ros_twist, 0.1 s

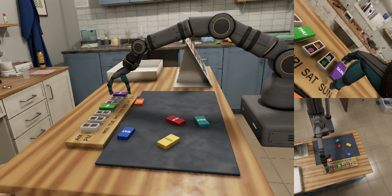R 697 -39 43, -1 0 -100, 100 -2 -1, 69, tips 12 -2 105, 20 81 106, 5 80 105. Base. Camera 418 822 332, 17 -92 -34, -99 -16 -6

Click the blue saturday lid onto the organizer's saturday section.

twist: {linear: {x: -0.066, y: 0.185, z: 0.048}, angular: {x: 0.00, y: 0.00, z: 0.84}}
gripper: {position: 0.076}
thumb: {thumb_x: 0.000, thumb_y: 0.000, thumb_z: 0.000}
index: {index_x: 0.000, index_y: 0.000, index_z: 0.000}
middle: {middle_x: 0.000, middle_y: 0.000, middle_z: 0.000}
cmd_vel: {linear: {x: 0.000, y: 0.000}, angular: {z: 0.00}}
